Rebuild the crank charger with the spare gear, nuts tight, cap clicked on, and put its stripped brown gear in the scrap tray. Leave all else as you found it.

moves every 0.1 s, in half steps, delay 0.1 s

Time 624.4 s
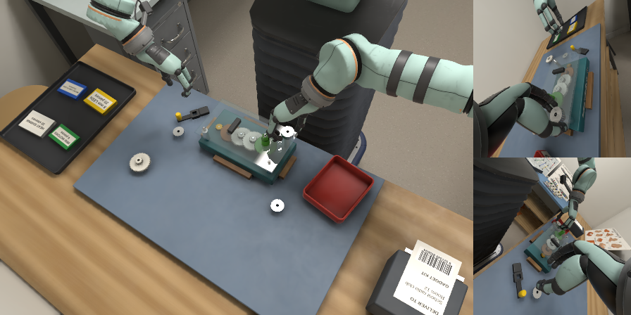C559 R451647382500600500584500446035t513516605i518563606m503563606e408584459 L510657355502600499600498509032t513484605i518439606m503440605e598595327

L501494499504598501500
L501494496501590501500
L498494496501584501500e463478493
L499496499503590500500
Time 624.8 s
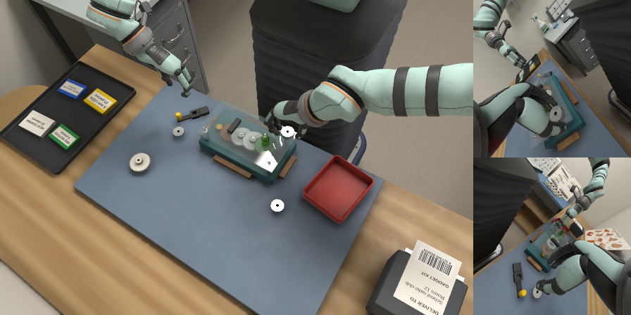C559 R451647382500600500584500446035t513516605i518563606m503563606e408584459 L510657354501600498582498442032t513483605i518438606m503439605e592582324

L502496504503602500500
L500496506503606500500
L500496503501608499500
L500496503501608499500
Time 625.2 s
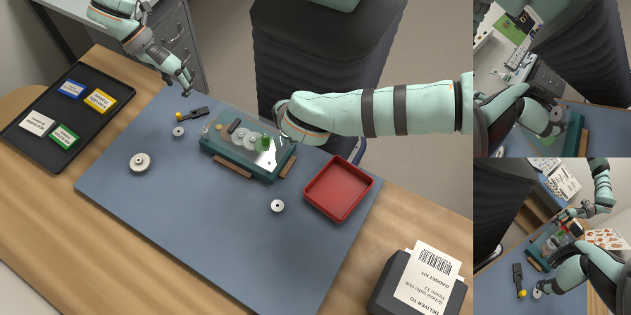C559 R451647382500600500584500446035t513516605i518563606m503563606e408584459 L510656354499600500505500400031t513483605i518438606m503439605e579588324

L502496504500608497500e404498512
L502498504500606497500
L501496501499606499500
L501496501499608499500
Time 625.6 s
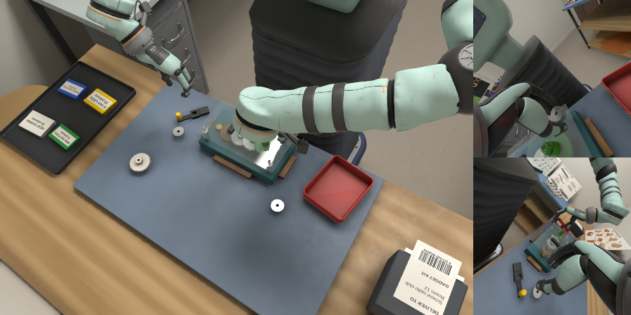C559 R450647382500600500584500446035t513516605i518563606m503563606e408584459 L510656354499600501431500428031t513483605i518438606m503439605e560588327

L501498501499606499500
L501498501499570499500
L504496501499528499500
hold
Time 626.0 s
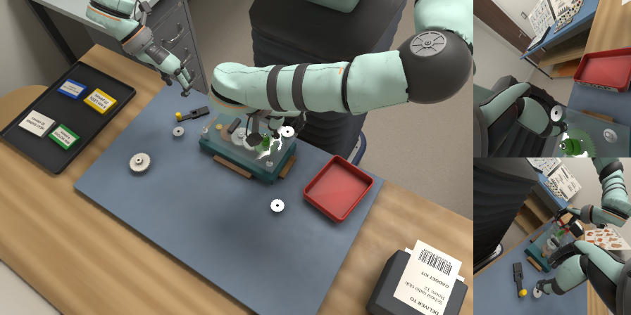C559 R450647382500600500584500446035t513516605i518563606m503563606e408584459 L509656355500600501407500462031t513483605i518438606m503439605e552587331

L503498500
Lt500497500i500504499m500502500
Lt500494500i500507500m500505500
Li500507500
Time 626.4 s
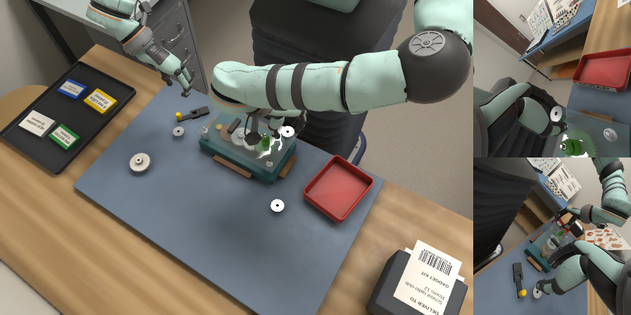C559 R451647382500600500584500446035t513516605i518563606m503563606e408584459 L510656355500600500407500463027t513480605i518441606m503441605e551587331

Lt500495500i500501500m500505500
Lt500498500i500500499m500505500
Lt500497499i500506498m500501499
L503498500500498500500t501491498i499511498m500502499
L503498500499464501500t501487496i499513497m501503498
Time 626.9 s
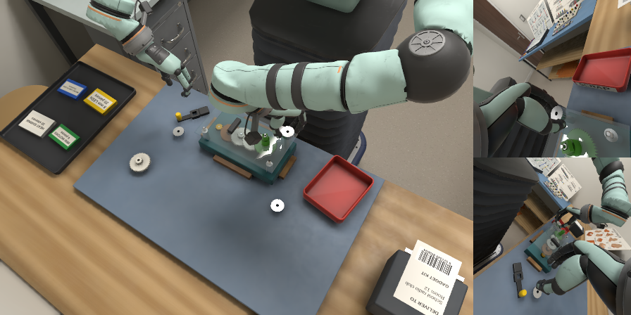C559 R451647382500600500584500446035t513516605i518563606m503563606e408584459 L510656355500600500407500462023t513478605i518442605m503444606e551587331

L501498501499420501500t501487496m501504498
L503498500500398500500t502486495i499513496m500505498e555502480
L503496500500392500500t502487496i499512497m500504499
L501496501501392501500t502486496i499512497
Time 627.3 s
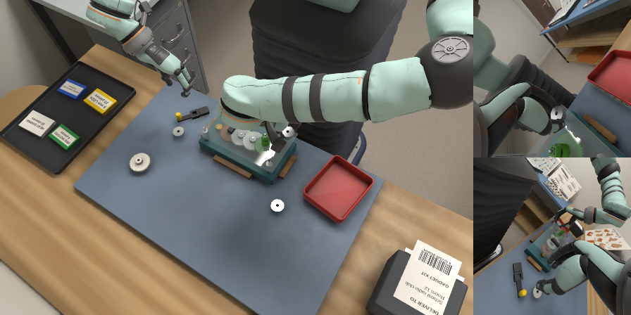C559 R451647382500600500584500446035t513516605i518563606m503563606e408584459 L510656355501600499445500416021t512477604i518443606m503444605e563588327

L501498501501394501500t502484496i499513497m500504499
L503498500500394503500e587498489
L503496500499394501500
L501498501500394500500t502484495i500513496
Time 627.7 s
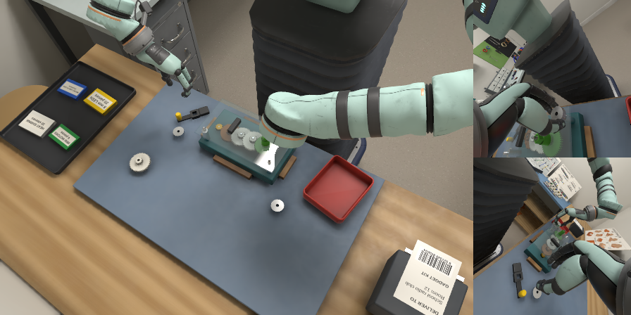C559 R451647382500600500584500446035t513516605i518563606m503563606e408584459 L510656354501600499524499403021t512477604i518443606m503445605e582587324

L500500500499394501500
L503498500500402503500
L503498503500414503500
L502498504501416501500e534520507
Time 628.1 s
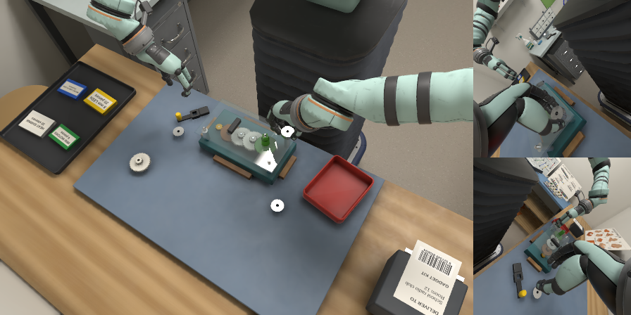C559 R451647382500600500584500446035t513516605i518563606m503563606e408584459 L510656354501600499589499454020t511477604i519444606m503445605e592581324

L502498504500412500500
L502498504497406500500t505483495
L500498503496398502500
L500498500497394503500
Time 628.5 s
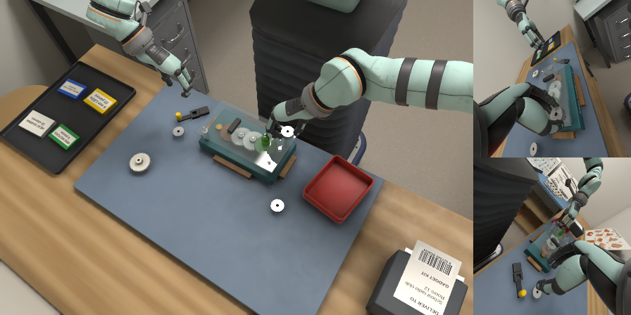C559 R451647382500600500584500446035t513516605i518563606m503563606e408584459 L510656355502600501597498525020t510477604i519444606m503445605e597596327

L499496501497392503500
L499496501497392500500t506483495
L499498501496398499500e415572530
L500498503496404496500
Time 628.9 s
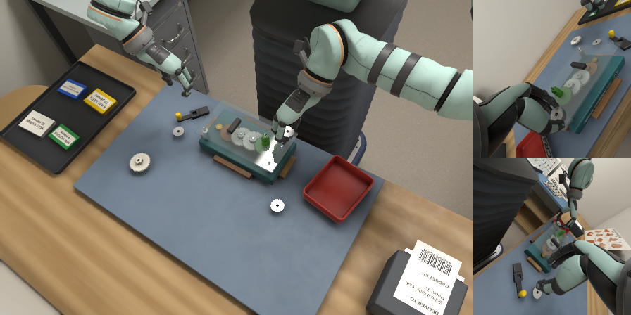C559 R451647382500600500584500446035t513516605i518563606m503563606e408584459 L510656354499600502549499587020t512478604i519444606m503445605e584613332

L499496501496438499500
L496496502496478499500
hold
hold
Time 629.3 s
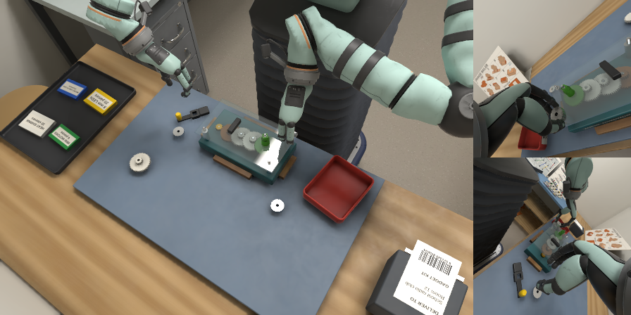C559 R451647382500600500584500446035t513516605i518563606m503563606e409584459 L510656355500600500522500598021t512478604i519444606m503445605e576617335

L501498501500500500500
hold
hold
hold
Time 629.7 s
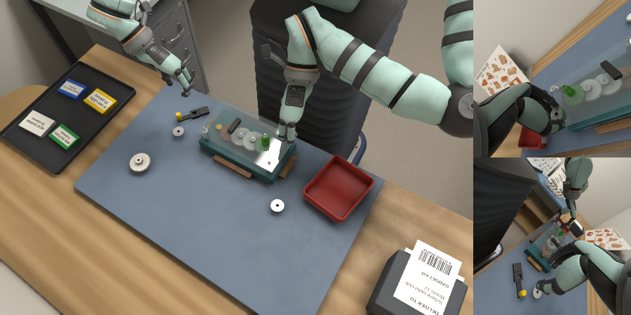C559 R451647382500600500584500446035t513516605i518563606m503563606e409584459 L510656355499600501522499598021t512478604i519444606m503445605e577617335

Lt506484496
L499496501499502499500t503492498i499506498m500502499
L499496501499510499500t499500500i500499500m500499500e500494497
L500498500500546497500t500501500e533478485
L500498500499586499500t500501500i500498500m500498500
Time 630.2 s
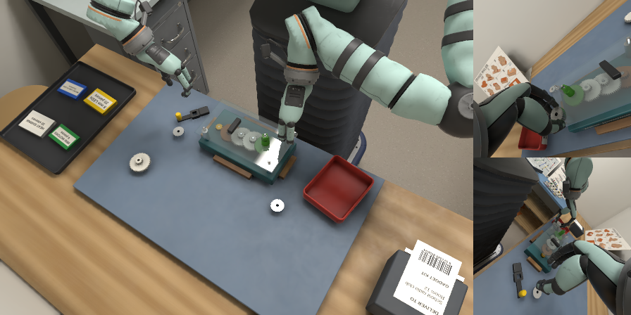C559 R451647382500600500584500446035t513516605i518563606m503563606e408584459 L510657355501600501536499593024t512479605i519443606m503444605e580615334

L501496501499604501500t500502500i500498500m500497500
L501496501501610501500t500503500i500496500m500496500
L503496500501610501500t499503500e564416478
L503496500501608501500t500502500i500497500
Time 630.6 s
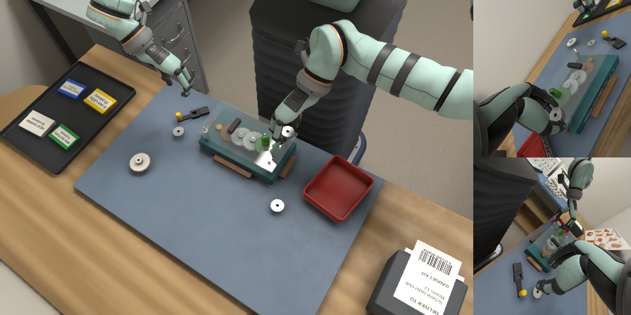C559 R451647382500600500584500446035t513516605i518563606m503563606e408584459 L510657355501600500588499547029t512482605i519440606m503441605e595600328

L503496500501604501500i500499500m500499500
L501496501501600501500t501500500i499500500
L500496500503592500500m501499500
L498496496500584500500e459452489
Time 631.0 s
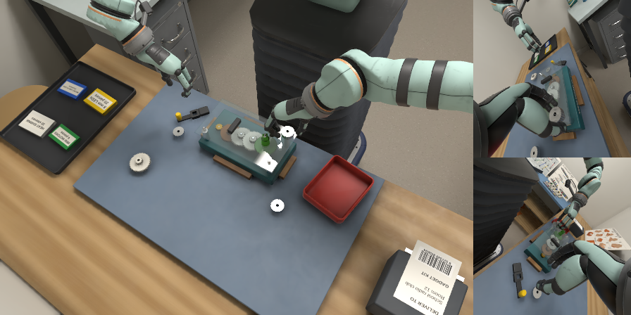C559 R451647382500600500584500446035t513516605i518563606m503563606e408584459 L510657355501600500593499464031t512483605i518439606m503440605e594582324

L498496496500584500500e472514498
L501496501503596500500
L502496504503604500500
L502496504501606499500
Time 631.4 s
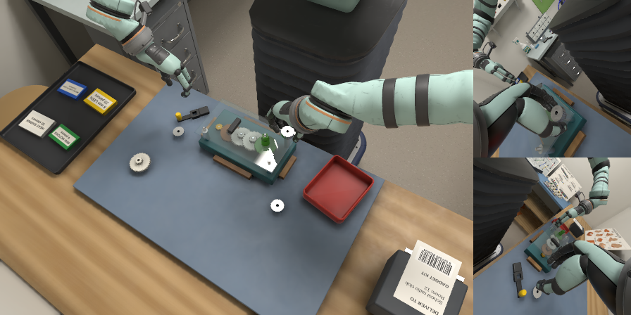C559 R451647382500600500584500446035t513516605i518563606m503563606e408584459 L510656354500600499547499412032t513483605i518439606m504439605e585587324

L500496503501608499500
L500496503501608499500
L500496503499608499500e406494513
L501498501497608497500
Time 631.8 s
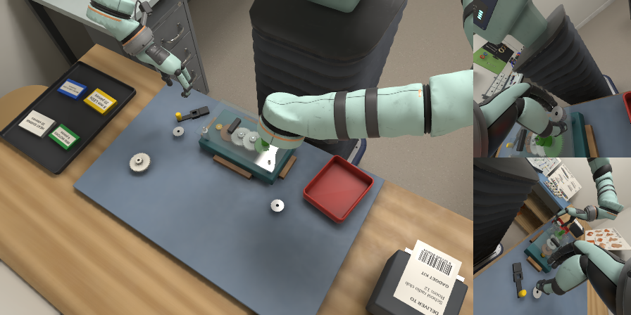C559 R451647382500600500584500446035t513516605i518563606m503563606e408584459 L510656355499600501467500406032t513483605i518439606m504439605e567588326

L503498500497606497500
L503498500499608499500
L503498500499594499500
L503496500496552499500
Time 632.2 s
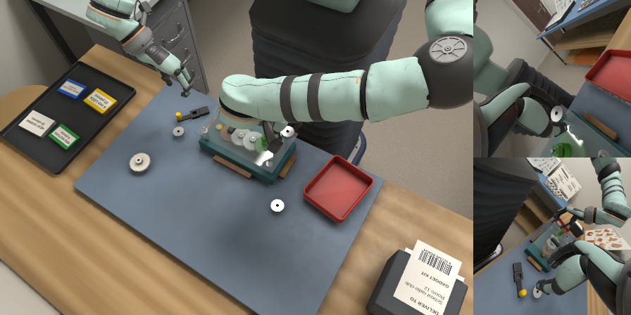C559 R450647382500600500584500446035t513516605i518563606m503563606e408584459 L509656355500600501414500449032t513483605i518439606m504439605e553587330

L503496500496516499500
L503498500
L503498500500500500500
hold
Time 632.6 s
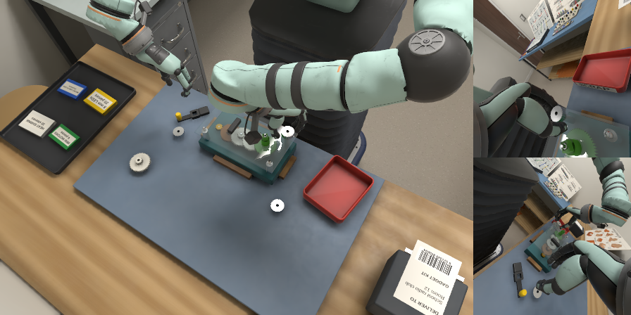C559 R451647382500600500584500446035t513516605i518563606m503563606e408584459 L510656355500600500407500462032t513483605i518439606m504439605e551587331

Lt500495500i500505500m500503500
Lt500494500i500506500m500505500
Li500506500
Lt500495500i500501499m500505500
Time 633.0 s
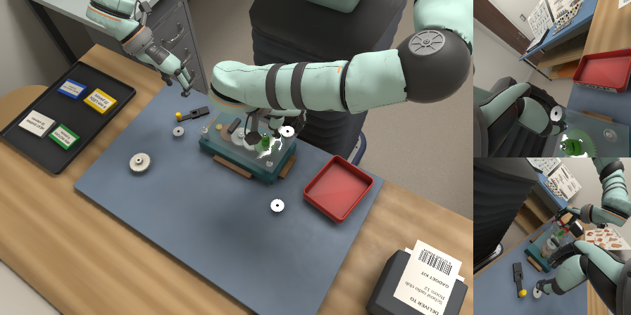C559 R451647382500600500584500446035t513516605i518563606m503563606e408584459 L510656355500600500408500462024t513479605i518442606m504442605e551587331

Lt500498499i500504499m499500500
Lt501492498i500508498m500502499
L501498501500488500500t501486496i499512497m500504498
L501498501500448500500t502484495i499513496m500505498
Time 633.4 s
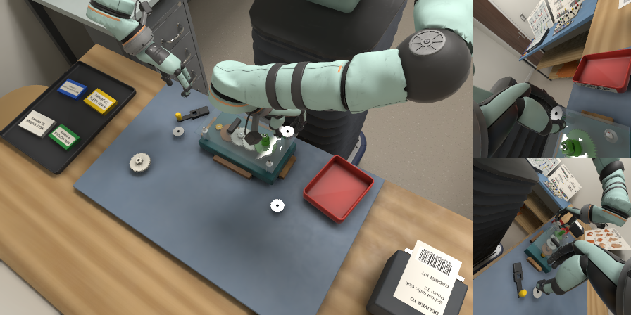C559 R451647382500600500584500446035t513516605i518563606m503563606e408584459 L510656355500600500409500459022t513477604i518443606m503443605e552587331

L503498500499410501500m500505498
L504498501499396501500
L504496501501394501500e574504479
L503496500501394501500
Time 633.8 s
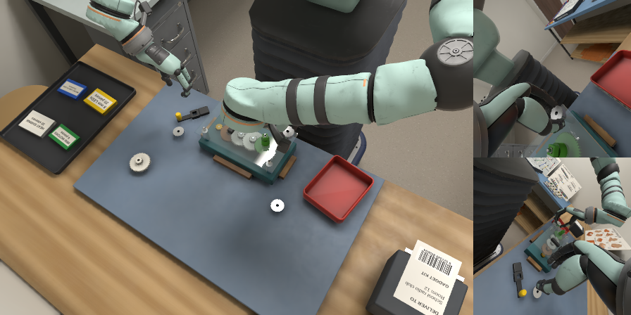C559 R451647382500600500584500446035t513516605i518563606m503563606e408584459 L510656354500600499461500408021t512477604i518443605m503444604e565588326

L501498501501394501500
L501498501500394503500
L501496501499394501500i499512497m500502500e583488496
L501498501500396500500t501485496
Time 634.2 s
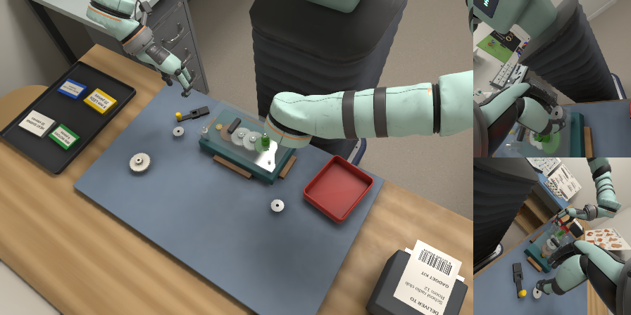C559 R451647382500600500584500446035t513516605i518563606m503563606e408584459 L510656354501600499532499405021t513477604i518443605m503445604e584587324

L501498501499396501500t501484496
L501498501500404503500m501503499
L502498504500414503500e533496503
L502498504501414501500t502484495
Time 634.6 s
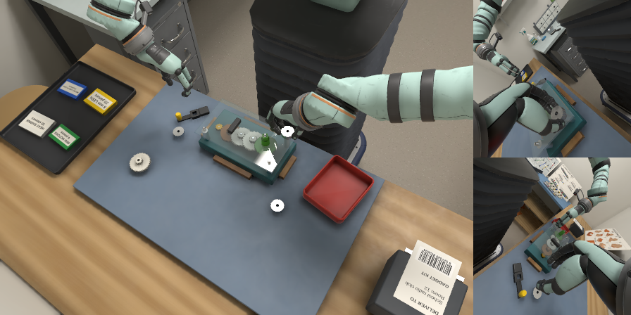C559 R451647382500600500584500446035t513516605i518563606m503563606e409584459 L510656354501600499588498453021t512477604i518443605m503445605e594582324

L500498503501408501500
L500498503499402501500
L500498503496396502500
L499496501496392502500
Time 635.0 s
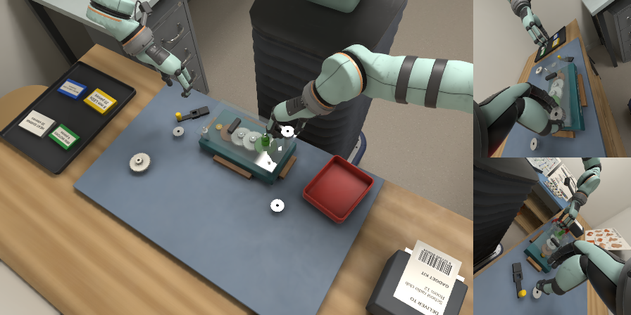C559 R451647382500600500584500446035t513516605i518563606m503563606e408584459 L510656355501600501597499523021t511477604i518444605m504444605e597598328

L499496501499392501500t505484495
L499494501497396500500
L500494500497398497500e413564528
L499494501497418497500
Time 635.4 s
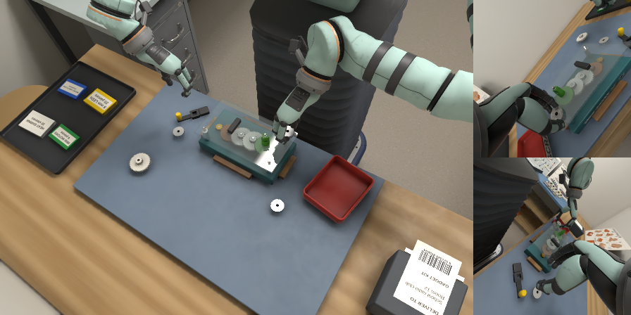C559 R451647382500600500584500446035t513516605i518563606m503563606e408584459 L510656355500600502550499587021t512477604i518443605m504445605e582614333

L497494503496460499500
hold
Lt501488497i499510498m500501500
L503498500499500499500i499509498
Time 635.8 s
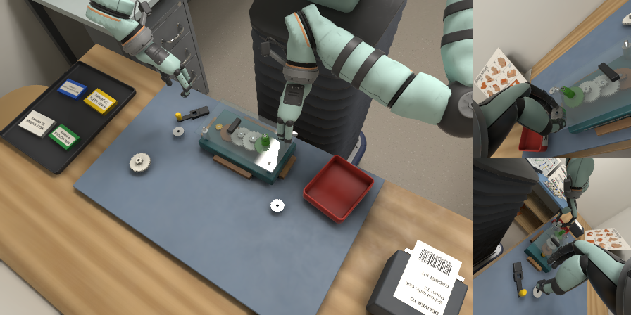C559 R451647382500600500584500446035t513516605i518563606m503563606e408584459 L510655355500600500524500597021t513477604i518443606m504445605e576616335

Lt501489497
Li500510497
hold
hold
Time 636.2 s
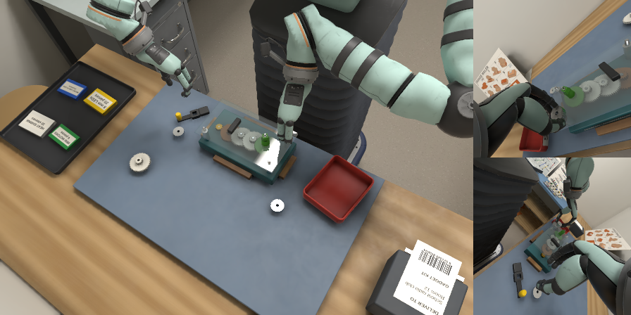C559 R451647382500600500584500446035t513516605i518563606m503563606e408584459 L509655355500600500524500597021t513477604i518443606m504444605e576616335

R515496492t500506500i500495500m500495500 L506486500500508500500
R533494482i500494500m500494500 L513476498500516500500
R555498467t500503500i500497500m500497500 L531482490500524500500
R572504455t500507498i500496499m500498499 L549496483500530500500
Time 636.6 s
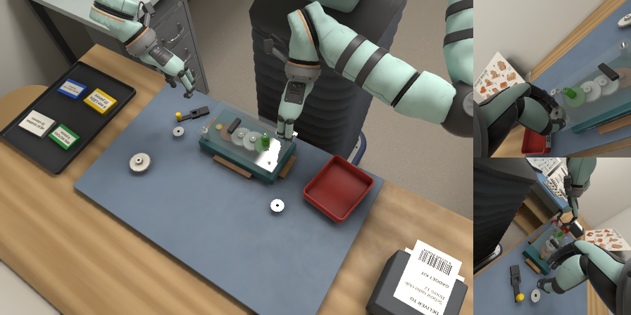C559 R455647379500600500584500446026t513520605i518558606m503559606e409586453 L511653354500600500532500595021t513477604i518443606m504444605e582614333

R585508450t500501500i500499500m500498500 L556522481501532501500t501488497m500502499
R586512449m500498500 L553546481500532500500t501487497i499512497
R576516454m500499500 L541560486500534500500t501485496m500503499
R565518462 L525564493500532500500t501484495i499513496
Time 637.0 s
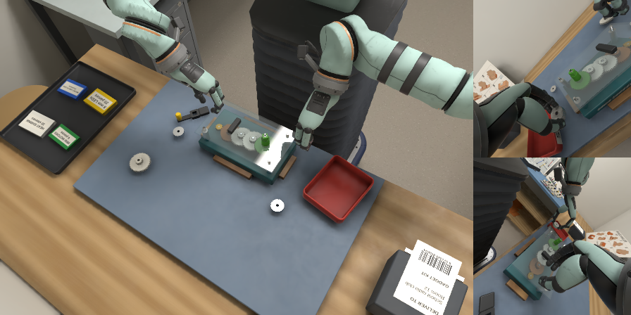C559 R473650368500600501584500446023t513522605i517557605m503557606e415591436 L522660349500600500554500584021t513477604i518443606m503444605e602611334

R546522474 L511554500500528500500
R525524485 L504542501500522500500
R510522495 L501530501501512501500
R504518501 L500520503
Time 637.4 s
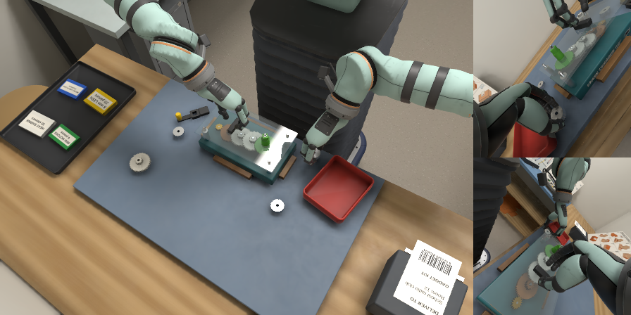C559 R482656362500600501584500446023t513522605i517557606m503557605e419596430 L525672349500600500570500571021t512477604i518443606m503444605e607611336

R500510503
R500502503 L500500503
hold
hold
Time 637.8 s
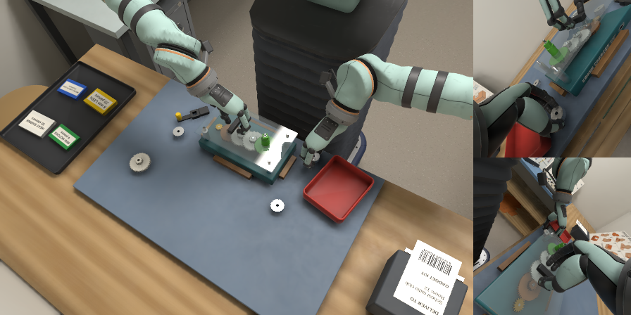C559 R482658362500600500584500446023t513522605i517557606m503557605e419597430 L525673349500600500570500571021t512477604i518443606m503444605e608611336

Rt500505500i500496500m500497500
R499498501t500507500i500494500m500495500
Ri500494500m500495500
R500500503t500506500i500494500m500495500 Lt503485496
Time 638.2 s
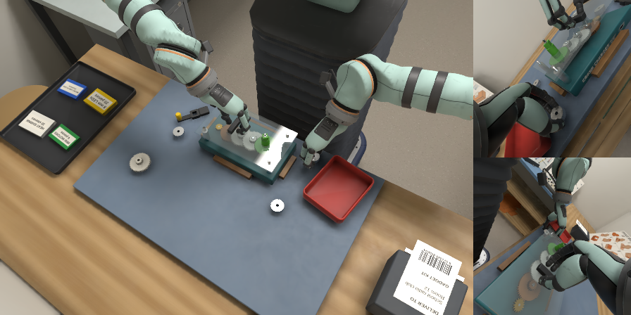C559 R481658362500600500584500446013t513527605i517552606m503553605e419597430 L525673349500600500570500571021t512477604i518443606m503444605e608611336

Rt500506500i500494500m500495500
Rt500501500i500494500m500495500
Rt500504499i500497499m500499500
Rt500508497i500495498m500499499
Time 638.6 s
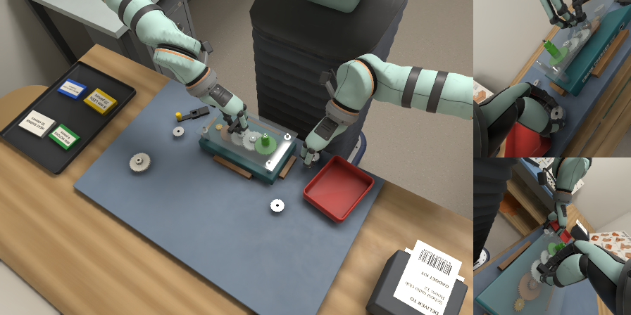C559 R482658362500600500584500446009t513527606i518549606m503549606e419597430 L525673349500600500570500571021t513477604i518443606m503445605e608611336

Rt501513495i500494497m500499498
Rt501515495i500492497m500497498
hold
Rt501513496
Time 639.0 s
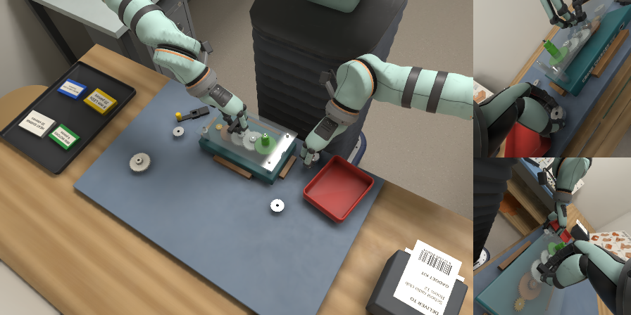C559 R481658362500600500584500446008t513529605i518549606m503550605e419597430 L524673349500600500570500571021t513477604i518443606m503445605e608611336

R501496501i499492497 Lt502488497i499510497
R501484501 Lt501496499i500503499m500501500
R500470503 Lt500501500i500499500m500499500
R500464503 Lt500501500i500499500m500498500
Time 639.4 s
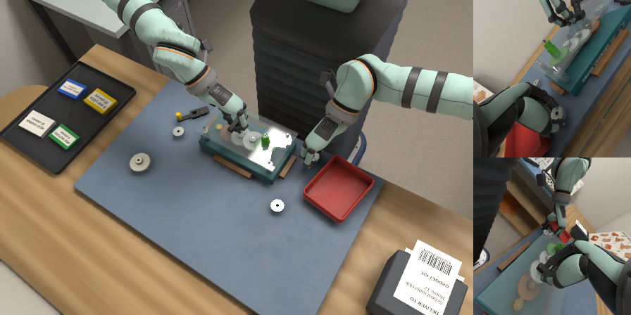C559 R481654362500600500584500445008t513530605i518549606m503550605e418595430 L525673349500600500570500571023t513478604i518442606m503444605e608611336

R501460501 Lt500502500i500498500m500498500
R501458501 Lt500502500i500498500m500497500
R500460500 Lt500505500i500495500m500495500
R493466493 Li500496500
